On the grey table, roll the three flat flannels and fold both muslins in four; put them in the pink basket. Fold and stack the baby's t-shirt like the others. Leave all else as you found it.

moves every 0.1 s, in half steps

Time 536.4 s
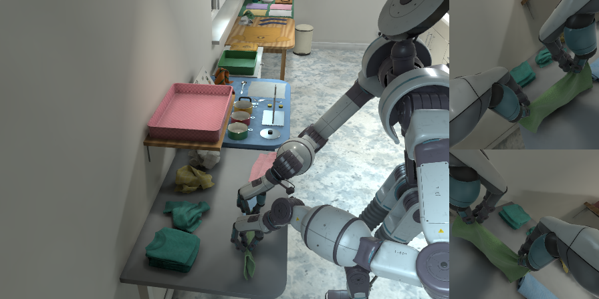C534 R523754523492600501400492496000t522542654i530561654m506561655e599736625 L518754484492600501595508470000t521457654i530437655m506438654e625678392

R551488488500500498500 L549488489
R551488488 L549488489500502498500
R549490489e510508493 L547490489
R547492489500500496500e507506491 L545490489500500496500
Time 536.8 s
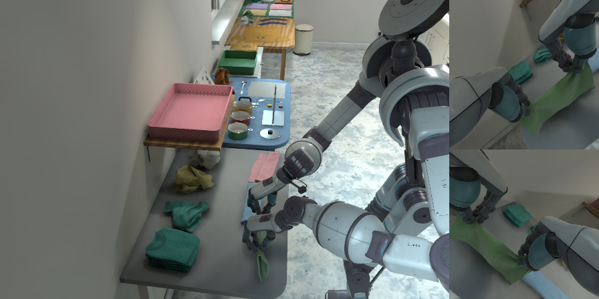C534 R534752520492600501400493496000t522542654i530561654m506561655e602738623 L529752482493600501595507469000t521457654i530437655m506438654e627665388

R547490489 L545490489500500496500
R545492489500500496500 L543490491500502496500
R530504492502500496500 L528504494500502494500
R508518499502500494500 L508518497499500492500
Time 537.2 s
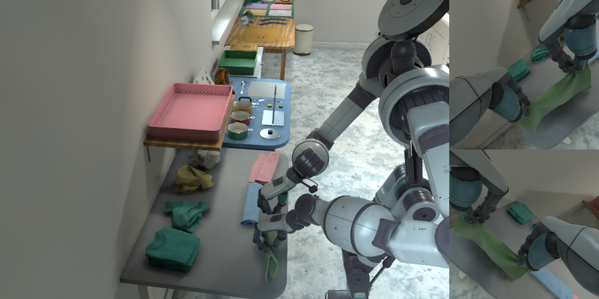C534 R542750518495600501400495496000t522542654i530561654m506561655e605740621 L537751480495600500595505469000t521457654i530437655m506438654e625649385

R492526501499500492500 L494526498499498492500
R488526501499500492500 L490524501499500492500
R480520503499500492500 L482522503498500494500
R472516506500500494500 L472518504498500494500
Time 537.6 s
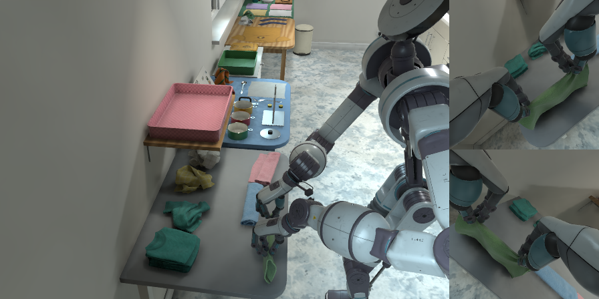C534 R540755518500600501400500496000t522542655i530561654m506561655e605741621 L535756480500600500595500469000t521458654i530437655m506438654e627661387

R466514506498500494500t501517495m500496498e488492505 L466516504500500494500
R464514506e486492505 L464514504500500496500
R464514506500500496500e486492503 L464514504500500496500
R466516504500500496500e490494499 L466516504500500496500
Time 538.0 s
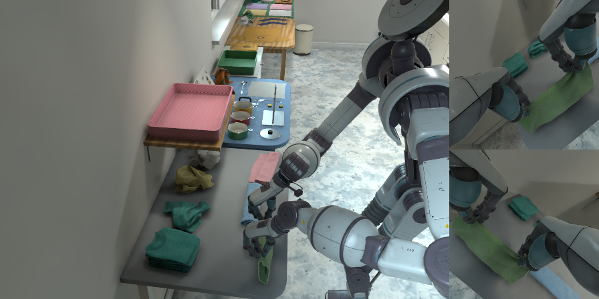C534 R533759520504600500400504496000t522542655i530561654m506561654e603739621 L528759481504600500595496469000t521458654i530437655m506438654e626673390

R466520504498500494500e492494499 L464520504500500496500
R466530506498500494500e494496500 L468530504498500494500
R466536506498500494500e494498500 L466534504498500494500
R464534506500500496500 L466534504500500494500
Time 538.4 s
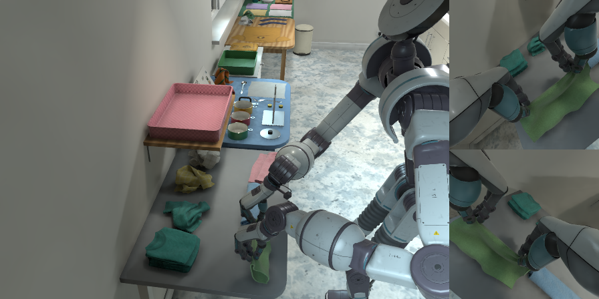C534 R527764520508600499400508496000t522542655i530561654m506561654e601738621 L521764482508600499595492469000t521458654i530437655m506438654e622684395

R464534506500500494500 L466534504500500494500
R466532504498500494500 L466534504
R466534504498500496500 L466534504498500496500
R470534506498500496500 L468534504500500494500
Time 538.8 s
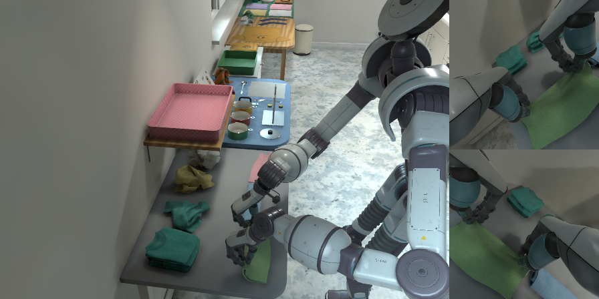C534 R520771521513599499401513496000t522542655i530561654m506561654e599737620 L515771483512599498594488469000t521458654i530437655m506438654e618693401

R476526506500500496500 L476526504500500494500
R486520503500500496500 L486520501
R494516500 L494516500498500498500
R496516500498500498500 L496516500498500498500
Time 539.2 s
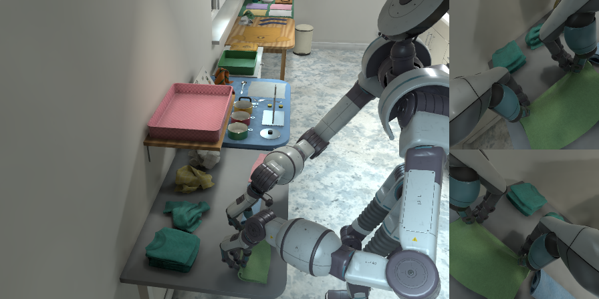C534 R516776522516599498401515496000t522542655i530561654m506561654e598737619 L511776484516599498594485469000t521458654i530438655m506438654e615697404

R494516500498500498500 L494514500500500498500
R492516503500500496500 L492516501500500498500
L494510500500500498500
hold
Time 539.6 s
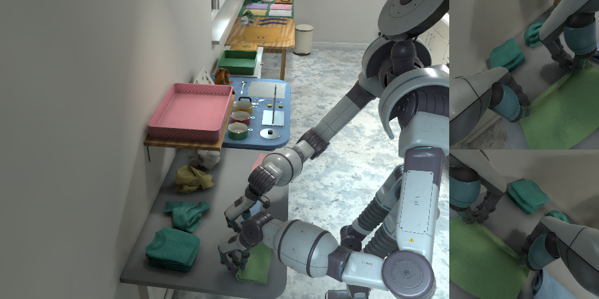C534 R515778522518598498402518496000t522542655i530561654m506561654e598737618 L510779484517599498594483469000t521458654i530438655m506438654e614699406

R500500500
hold
hold
Rt500513496i500499499m500501499 Lt501490497i500504498m500498500
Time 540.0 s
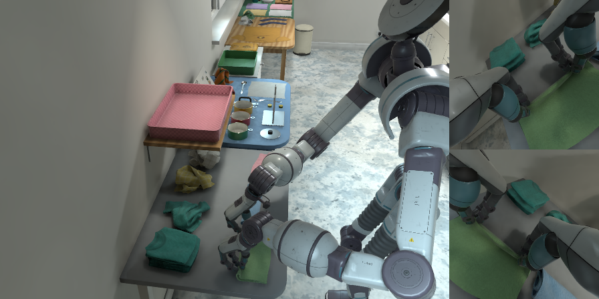C534 R515778522517598498402517496000t522542655i530561654m506561654e598737618 L510779484517599498594483469000t521458654i530438655m506438654e614699406

Rt500504498i500510502m500509500 Lt501497499i500494500m500491501
Rt500499498i500514500m500513500 Lt500502499i500487500m500487501
Rt500497499i500515500m500514500 Lt500504500i500485501m500489501
Ri500513499m500508500 Lt500505500i500490499m500494500
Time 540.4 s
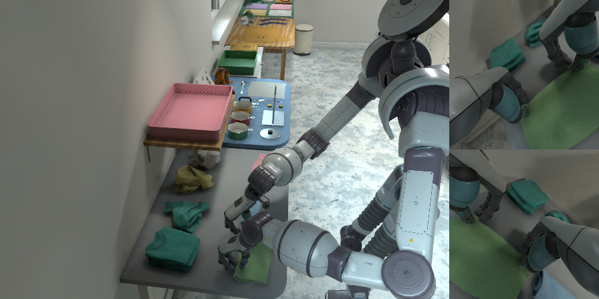C534 R515778522518598498402517496010t522542653i530572655m506573654e598737618 L510779484517598498594483469013t521458653i530425655m506426655e614699406

Ri500505500 Lt500502500i500498499
Ri500499500
Li500502500
hold
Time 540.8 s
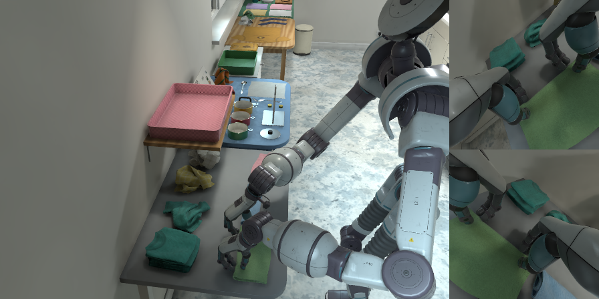C534 R515778522517598498402517496016t522540653i530576655m506577654e598737618 L510779484517598498594483469017t521461653i530423654m506424654e614699406

hold
R502492500500500504500t500498500i500502500m500501500 L502494500500500502500t500502500i500498500m500498500
R504486500500500506500e499498508 L502486500500500504500
R504482500500500506500i500502500e499496510 L504480500500500506500
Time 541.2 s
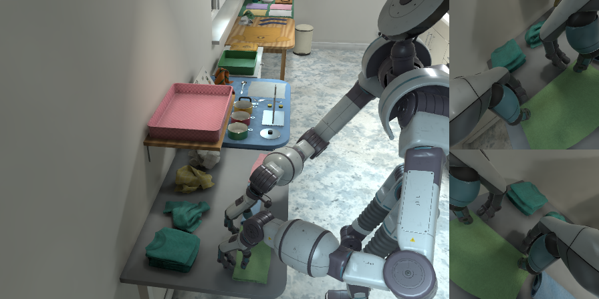C534 R515777522515599498401515496019t521538653i530577655m506578654e598737619 L510777484515599498594485469020t521462653i530422654m506422654e614699405

R504480500500500506500e498498506 L504480500503500508500
R506482498500500506500e502500504 L506482500503500508500
R512486497500500506500t500498500i500502500m500502500e504504506 L512484497500500506500t500502500i500498500m500498500
R520486497501500508500t500495500i500505500m500506500 L520486499501500508500t500506500i500494500m500494500
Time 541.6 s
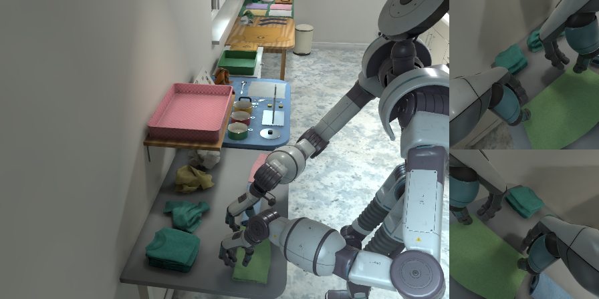C534 R517773522510599498401510496022t521537653i530579655m506579654e599737620 L512773483510599498595490469023t521464653i530421654m506420654e617696403

R530490496503500510500t500493500i500507500m500507500 L528490496501500508500t501506500i500494500m500494500
R538490493503500510500i500505500 L538490495501500510500
R540490493503500510500 L542490493501500510500
R542496495501500508500 L542496493503500510500t500501500
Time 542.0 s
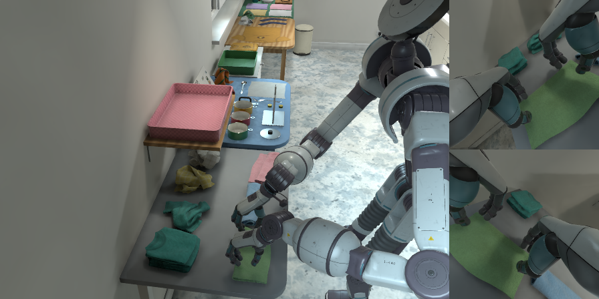C534 R524771521503600500400503496034t521531653i530585655m506585654e603739622 L519771482503600499595497469033t522469653i530415654m505415654e623691398

R542500495501500508500 L540500495503500508500
R538504495503500508500e521508509 L538504495501500508500
R536508494503500508500e517506507 L536508496501500508500
R534514494500500506500 L534514496500500506500
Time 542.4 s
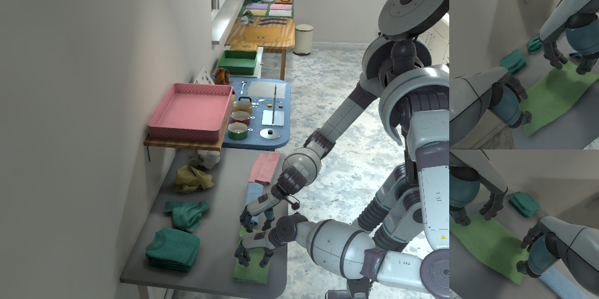C534 R532772520497600500400497497034t521531653i530585655m506585654e607741624 L526772481497600500595503469033t522469653i530415654m505415654e630686395

R534518496500500506500 L536518496500500506500
R532516496502500506500 L534516494500500506500
R532514496502500506500 L532516496500502506500
R522510496 L520510497
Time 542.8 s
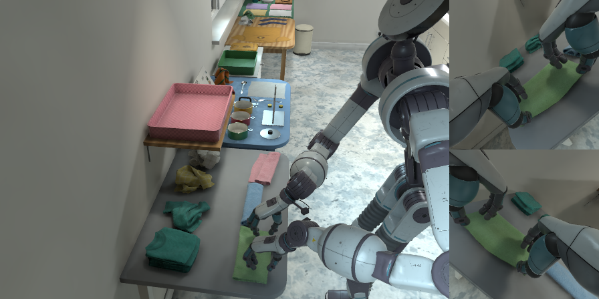C534 R538775519493600501400493497034t521531653i530585655m506585654e612744625 L533776481493600501595507469033t522469653i530415654m505415654e637685394

R508506497500500502500
hold
R498502500 L498502500
hold
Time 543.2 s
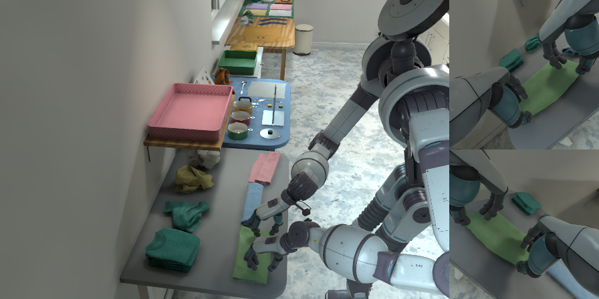C534 R538776519493600501400493497034t521531653i530585655m506585654e613744625 L533776480493600501595507469033t522469653i530415654m505415654e637685393

hold
R500512500500500502500 L504514500500498502500
R500526500 L504526500502498504500
R502528500500500502500e504502506 L504528500
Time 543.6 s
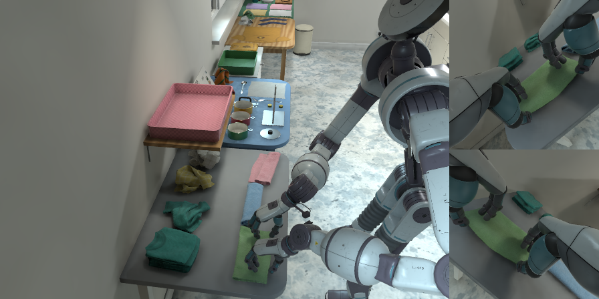C534 R538779519492600501400492497034t521531653i530585655m506585654e614744625 L534779480492600501595508470033t522469653i530415654m505415654e639687394

R500518500 L500516498
R498514500 L500514500
R500516500 L500514500
L500510500
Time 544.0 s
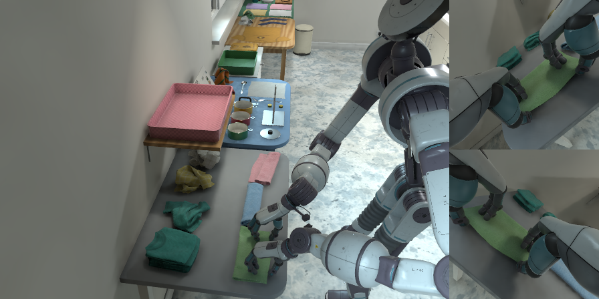C534 R538782519492600501400492497034t521531653i530585655m506585654e615745625 L533782480491600502595509470033t522469653i530416654m505415654e640690395

hold
Li500499500m500499500
hold
Rm500500501 Li500499501
Lt500501501m501499501
hold
Rm501500500
R498502500 Li500499500
hold
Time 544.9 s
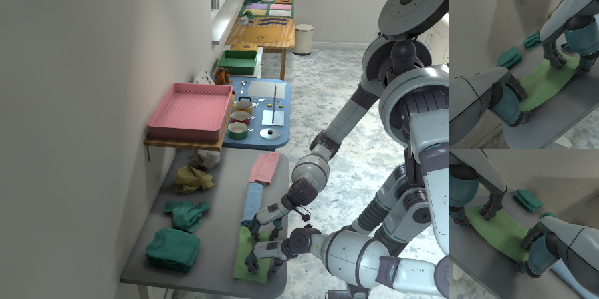C534 R538782519491600501400492497034t521531653i530585655m506585655e615745625 L533782480491600502595509470033t521469654i530415655m506414655e640690396

hold
Lm499500500
Rt500503500i500496500m499496500 Lt500496500i500504500m499504500
Rt500504500i500494500m499495500 Lt500494500i500506500m500506500
Rt500504500i500494500m500494500 Li500506500m500506500
Rt500504500i500494500m500494500 Lt500494500i500507500m500506500
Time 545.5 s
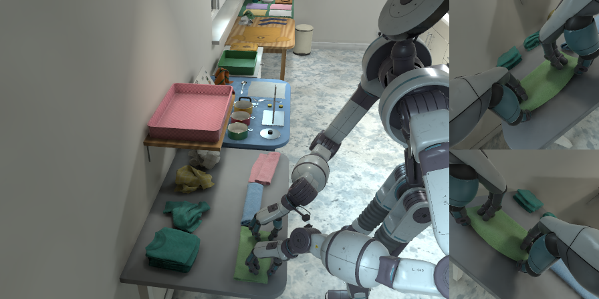C534 R538782519491600501400491497026t521534653i530580655m506580655e615745625 L533782480491600502595509470024t521464654i530420655m506420655e640690396

Ri500494500m500494500 Lt500495500i500507500m500506500
Rt500503500i500494499m500494499 Lt500495500i500507500m500506500
Rt500504500i500493499m500494499 Lt500494499i500508499m500506499
Rt500504500i500494500m500495500 Lt500494499i500508499m500506499
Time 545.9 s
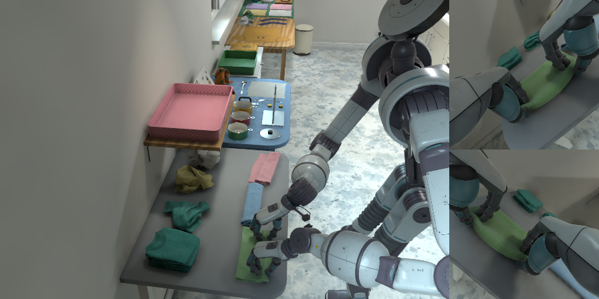C534 R538782519491600501400491497015t522538653i530574654m506573654e615745625 L533782481491600502595509470011t522458654i530427655m506426655e640690396

Rt500504500m500496500 Lt500495500i500508499m500506500
Rt500505500i500494500m500495500 Lt500496500i500507499m500505500
R500502500t500505500i500493499m500495500 Lt500494500i500501499m500505500
Rt500505500i500493499m500495500 Lt500493499m500506499
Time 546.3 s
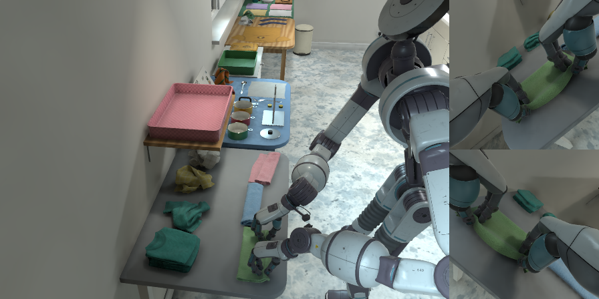C534 R538781519491600501400491497006t522542654i530568655m506568655e615745625 L533782481491600502595509470004t522456654i530431655m506431655e640690396

Rt499506500i500493499m500494500 Lt500498499m500506499
Rt499507499m500494499 Lt500494498i500505499m500502499
Rt500506499i500496499m500498499 Lt500491497i500507498m500503498
Rt500510497i499493498m500496498 Lt500488497i500508498
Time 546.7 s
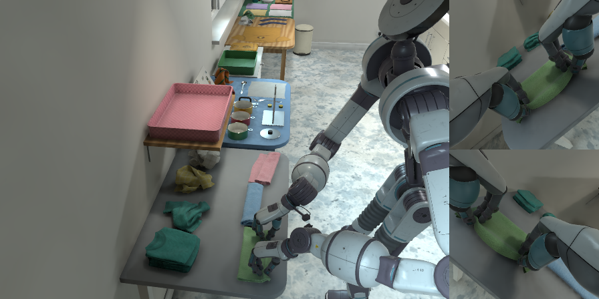C534 R538781519491600501400491497002t522542655i530565656m505565655e614745625 L533782481491600502595509469002t522455654i530432655m505433655e640690396

Rt500514496i499491497m501495498
hold
hold
Lm501504499
hold
hold
Lt500488496
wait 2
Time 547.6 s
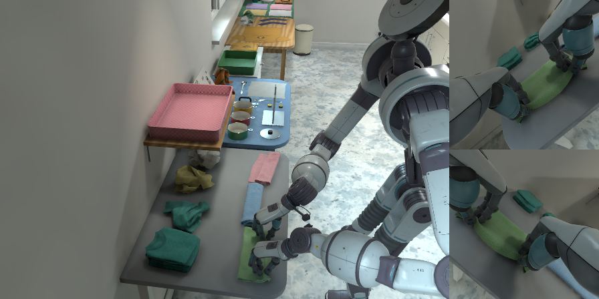C534 R538781519491600501400491497001t522543654i530565655m506564655e614745625 L533782481491600502595509470001t522454654i530432655m506433655e640690396

R498496500 L498498498498500498500
R498488500500500498500 L496490498
R496484500 L494484500500500496500
R494480502500500498500 L492480501m500503498e477478492
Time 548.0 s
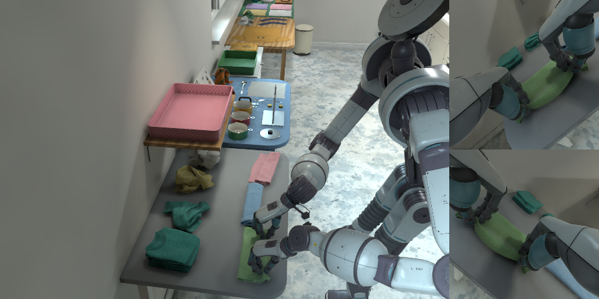C534 R537779519492600501400492497001t522543654i530564655m506564655e614744625 L533779481493600501595507470000t522454654i530432655m506434655e639688395

R490478503500500496500 L488476501500500496500e475478492
R486476503500500494500 L486476501
R482474501500500494500 L482474503500500494500
R484476503 L484478503t500489497
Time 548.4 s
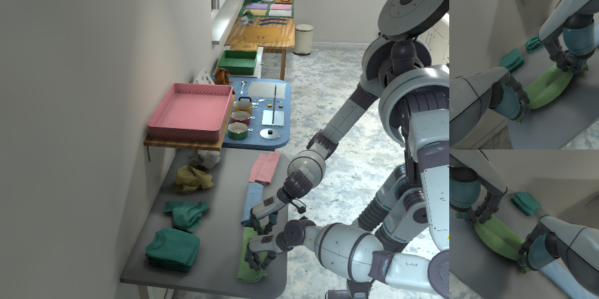C534 R535774519496600500400496497001t522543654i530564655m506564655e611743624 L530774481496600501595504470000t522454654i530432655m506434655e634685394

R484476503500500496500 L482476501500500494500
R484476503500500494500e478488498 L484478501498502494500
R482476501500500494500 L482474501498500494500
R482476503500500494500 L482476503500500496500
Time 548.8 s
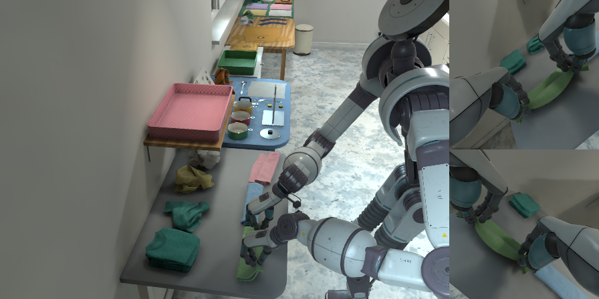C534 R531769520499600500400499497001t522543654i530564655m506564655e607741623 L526769481499600500595501469000t522454654i530432655m506434655e630683394

R478478504 L478478504500500496500
R470476504500500496500 L472478504500500496500
R468478504 L466478504500500496500
R466478504500500496500 L466478504500500496500
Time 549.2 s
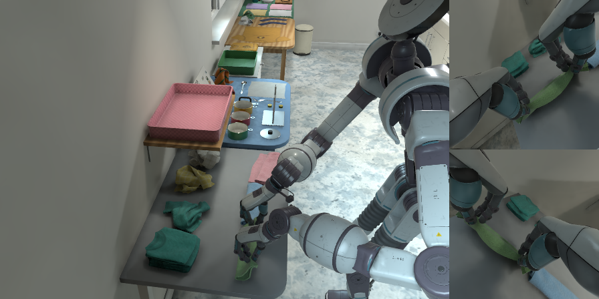C534 R526764520502600500400502496001t522543654i530564655m506564655e603739622 L521765482502600500595498469000t522454654i530432655m506434655e625684395

R466480506 L466478504
R468480506500500496500 L470480504500500498500
R480486503 L480488503500500498500
hold
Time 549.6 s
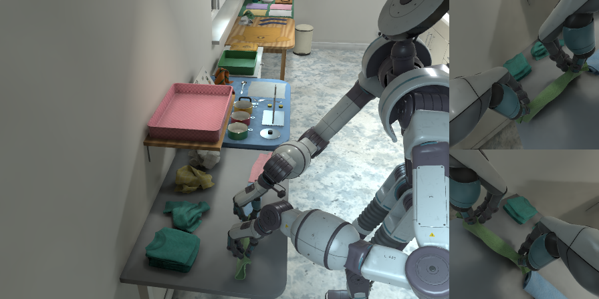C534 R520761521504600500400504497001t522543654i530564655m506563655e599737620 L516761483504600500595496469000t522454654i530432655m506434655e621686396

hold
hold
hold
hold
hold
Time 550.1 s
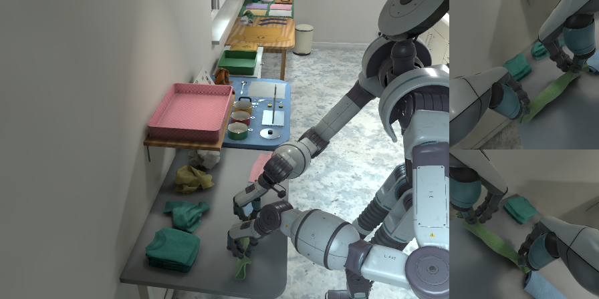C534 R521761521504600500400504497001t522543654i530564655m506563655e599737620 L516761483503600500595497469000t522454654i530432655m506434655e621686397

L498502498
hold
hold
hold
R494506502 L494504500
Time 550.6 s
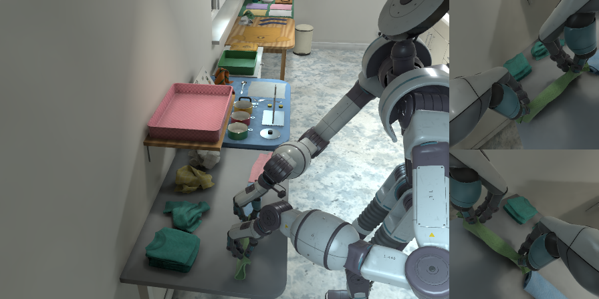C534 R521761521504600500400504497001t522543654i530564655m506563655e599737620 L515762483503600500595497469000t522454654i530432655m506434655e621686397

R488510503500500498500e492496505 L488510501500500498500
R484514503 L484514501500500496500
R484512503500500498500 L484514501
R490514503 L490512501
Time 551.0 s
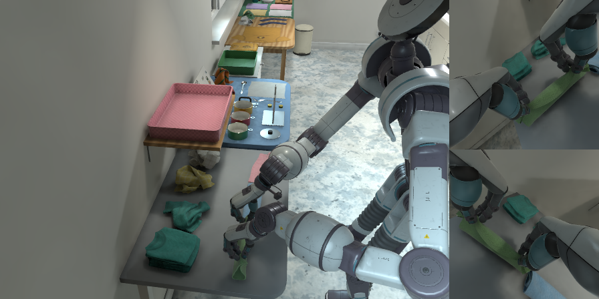C534 R518764522505600500400505497001t522543654i530564655m506563655e598736620 L512764483505600500595495469000t522454654i530432655m506434655e619689399

R494514502 L496516500498500498500
R498516500498500498500 L498516500
R498516500 L498516500
R498516500500500498500 L498516500
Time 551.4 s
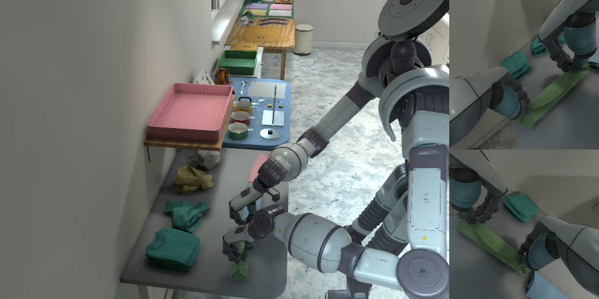C534 R517767522506600499400506497001t522543654i530564655m506563655e598737620 L512767483506600499595494469000t522454654i531432655m506434655e619691400

R498518502 L498518500500500498500i499507498
R498516500 L498516500
R498518500 L496516500
R498518500 L500518500i499507497
